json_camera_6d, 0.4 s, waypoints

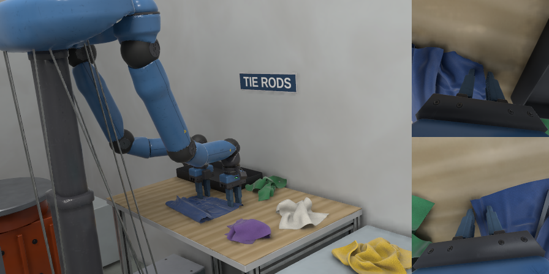R 113 259 1896, 9 97 21, -80 20 -57, 29. L -9 243 2018, 10 97 21, 80 -20 57, 27. Base. Camera 1544, -9 -97 -22
{"right": {"position": [0.113, 0.259, 1.896], "rotation": [0.593, 0.113, -0.797, -0.799, 0.199, -0.567], "gripper": 0.029}, "left": {"position": [-0.009, 0.243, 2.018], "rotation": [-0.593, -0.114, 0.797, 0.799, -0.203, 0.566], "gripper": 0.027}, "base": [0.000, 0.000, 0.000]}

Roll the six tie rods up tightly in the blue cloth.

{"right": {"position": [0.112, 0.263, 1.895], "rotation": [0.593, 0.113, -0.797, -0.799, 0.200, -0.567], "gripper": 0.021}, "left": {"position": [-0.011, 0.247, 2.018], "rotation": [-0.593, -0.116, 0.797, 0.799, -0.204, 0.566], "gripper": 0.021}, "base": [0.000, 0.000, 0.000]}
